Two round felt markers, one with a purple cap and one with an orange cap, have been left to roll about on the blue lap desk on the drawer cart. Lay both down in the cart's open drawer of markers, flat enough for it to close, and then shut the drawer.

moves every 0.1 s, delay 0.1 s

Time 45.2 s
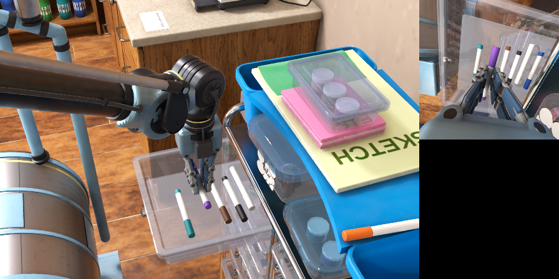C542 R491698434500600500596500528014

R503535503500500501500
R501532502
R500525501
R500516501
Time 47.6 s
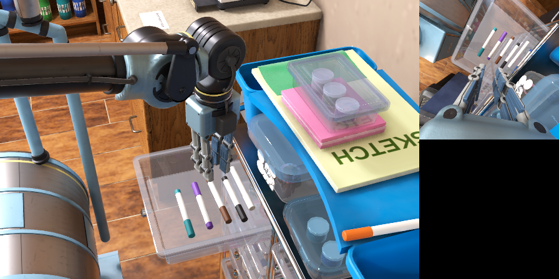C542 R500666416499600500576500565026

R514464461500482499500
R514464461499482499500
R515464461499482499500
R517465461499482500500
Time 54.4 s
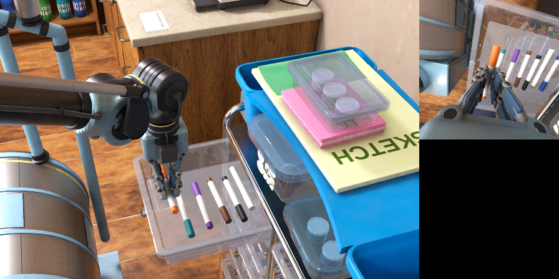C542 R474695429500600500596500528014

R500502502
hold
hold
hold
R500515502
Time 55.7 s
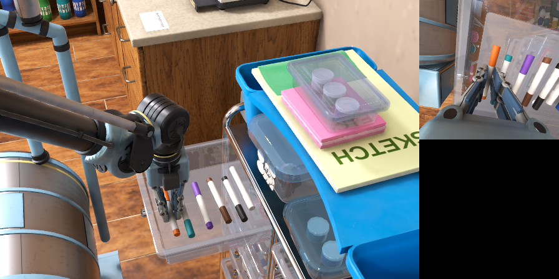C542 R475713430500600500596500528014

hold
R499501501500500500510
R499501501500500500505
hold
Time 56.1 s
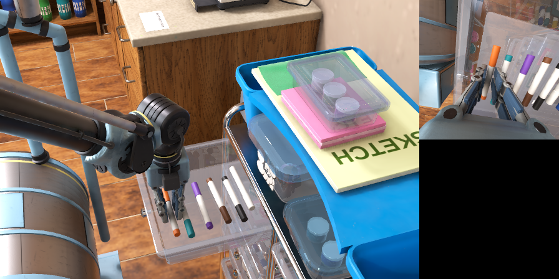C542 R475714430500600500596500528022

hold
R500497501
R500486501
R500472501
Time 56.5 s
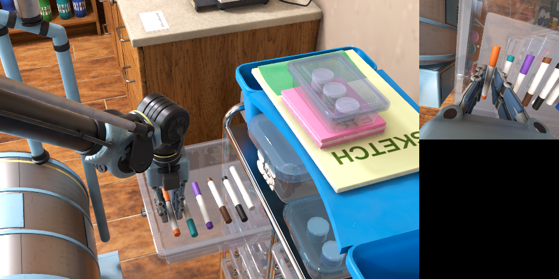C542 R475711430500600500596500528019

R498461501500500499500
R495455500501500497500
R482460496502500493500
R468470491502500491500
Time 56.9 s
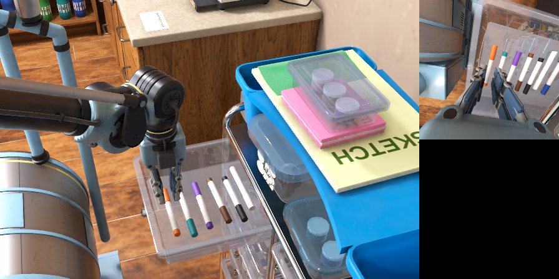C542 R472694429505600502596495528019

R458485488503500490500
R454498487503500489500
R457513488503500489500
R465525491503500490500
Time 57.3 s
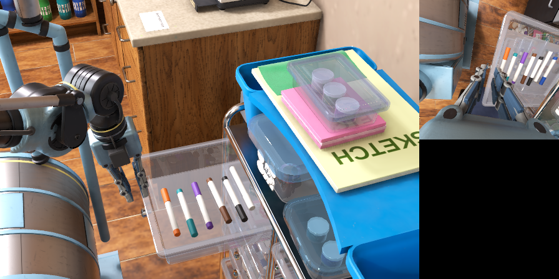C542 R453692424521598505594478528019

R481535496503500492500
R496538500503500493500
R503532502502500495500
R503522501
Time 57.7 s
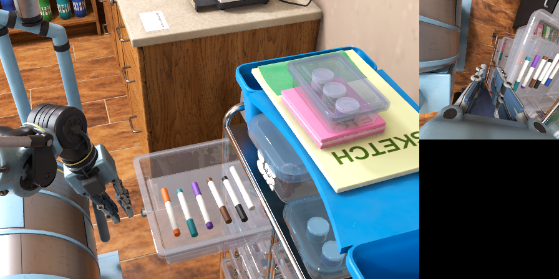C542 R449707423532594509590466527019

R502511501500500499500
R501503501500500500500
hold
hold
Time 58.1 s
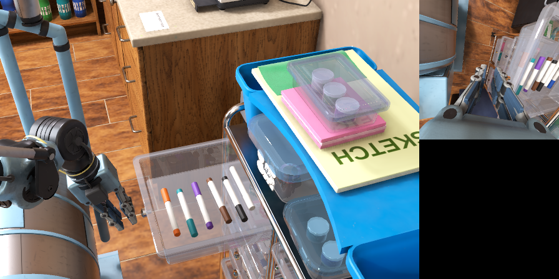C542 R450710423533594510590466526019

R506500503
R514500506
R522500508
R528500509
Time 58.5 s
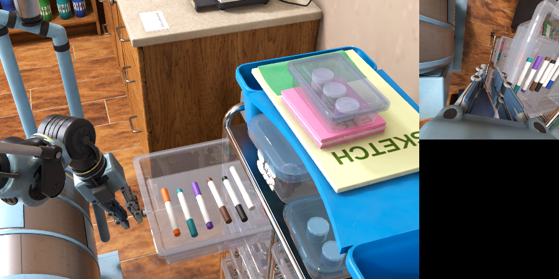C542 R455710424532594510590466527019

R534499511
R538499513
R540500513
R541500513
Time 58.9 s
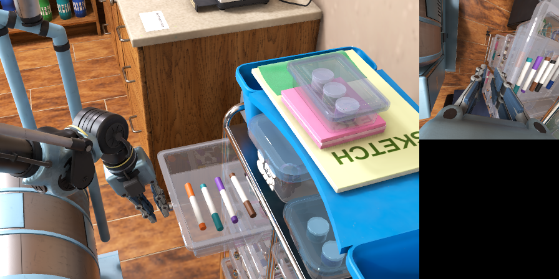C542 R471710429532594510590467527019

R541499513
R541499514
R541499514
R541499513
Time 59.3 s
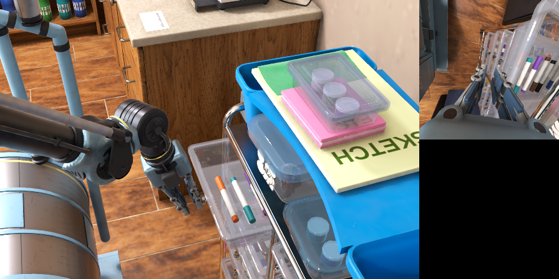C542 R489710434532594510590467527019

R537500512
R533500511
R527500509
R522499507
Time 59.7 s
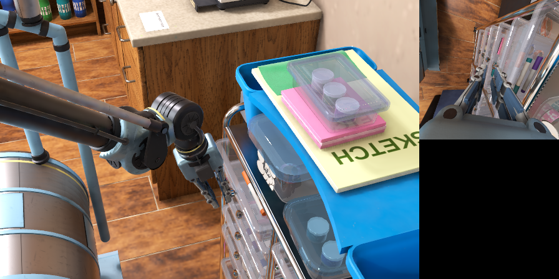C542 R504710439532594509590467527019

R515499505
R509500504
R505501502
hold
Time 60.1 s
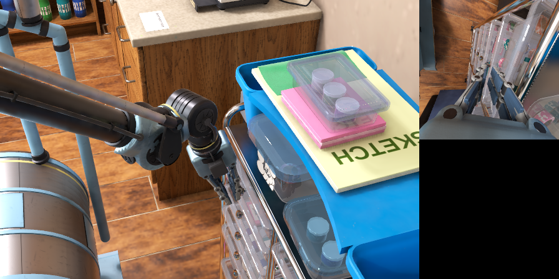C542 R508710440532594509590466527017

hold
hold
R487495497
R473490493
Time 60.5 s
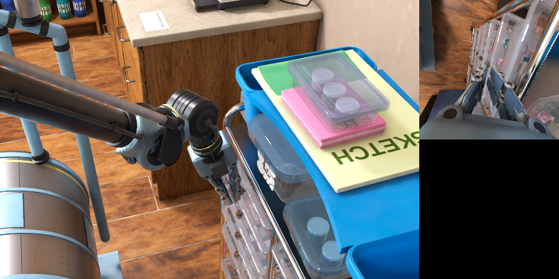C542 R507709439532594509590466527017

R462487490
R459486489
R460486489
R464487491
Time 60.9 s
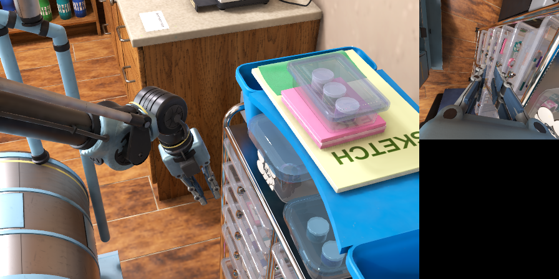C542 R490703435533594509590466527019

R471491493
R479493495
R489497497
hold
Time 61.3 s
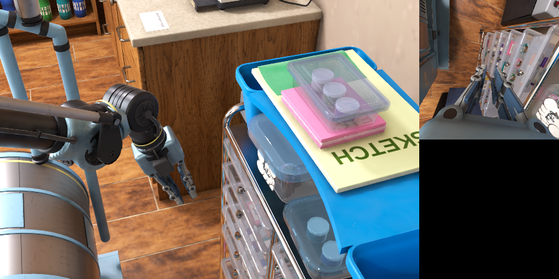C542 R481700432533594509590466526019

hold
hold
R500499501
R500499501500500500540
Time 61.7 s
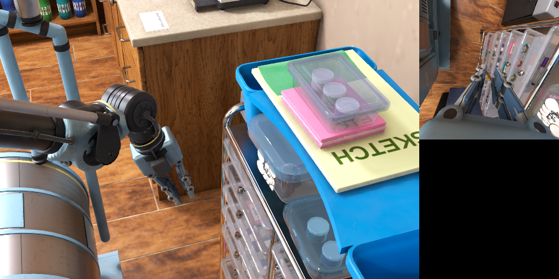C542 R481700432533594510590466526019

R500500501500500500540
R500500501500500500540
R500500501500500500529
hold
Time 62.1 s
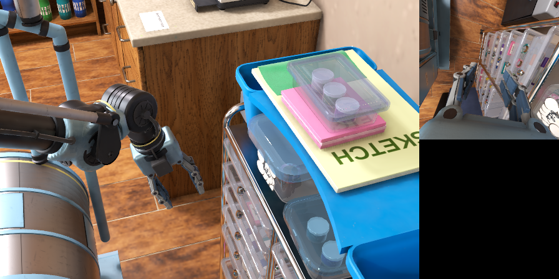C542 R481700432533594510590466526070

hold
hold
hold
hold
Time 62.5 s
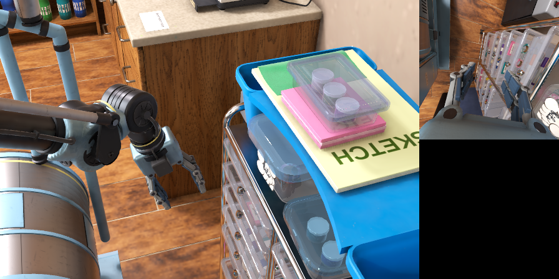C542 R481700432533594510590466526070

hold
hold
hold
hold
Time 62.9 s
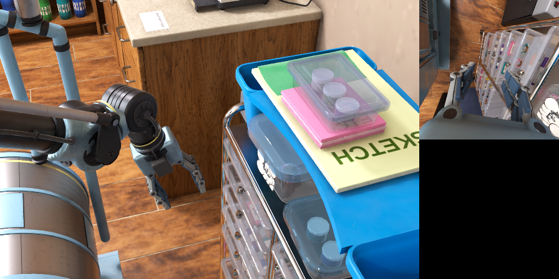C542 R481700432533594510590466526070

done
